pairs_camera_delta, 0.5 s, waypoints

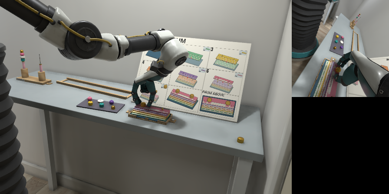R -8 19 910, -4 93 36, -85 -22 48, 31, tips 15 24 124, 24 70 125, 6 70 125, -10 40 66, -21 39 60. Base. Camera 390, 4 -93 -36

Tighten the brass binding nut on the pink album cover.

position x=-1 y=+2 z=+0 rotation rx=-0.1 ry=-5.9 rz=-2.2 thumb thumb_x=+0 thumb_y=+0 thumb_z=+0 index index_x=+0 index_y=-1 index_z=+1 middle middle_x=+0 middle_y=+0 middle_z=+0 ring ring_x=+0 ring_y=+0 ring_z=-1 little little_x=+0 little_y=+0 little_z=+0 | base forward=+0 left=+0 turn_left=+0.0
